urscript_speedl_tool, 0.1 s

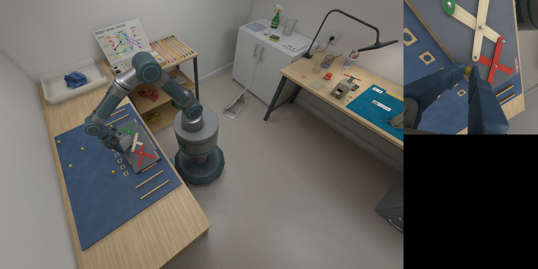R -463 865 470, 28 96 -6, 94 -29 -17, 13. Base. Camera 1778, -2 83 56, 100 2 0

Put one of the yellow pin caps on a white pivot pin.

speedl(in_tool([0.065, 0.054, 0.014, 0.00, 0.00, 0.00]), a=5)
rq_move(229)
set_base([0.000, 0.000, 0.00])
